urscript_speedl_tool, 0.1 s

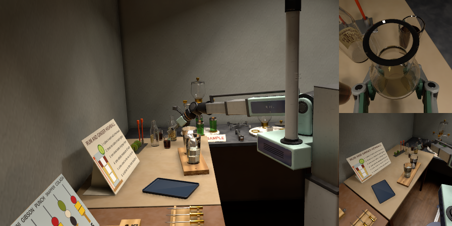R -19 535 2105, -70 64 30, 39 0 92, 49. Base. Camera 614, -1 20 98, 100 6 0

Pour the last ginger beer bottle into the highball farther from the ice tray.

speedl(in_tool([-0.023, -0.075, -0.167, -0.05, -0.30, -0.35]), a=5)
rq_move(154)
set_base([0.000, 0.000, 0.00])
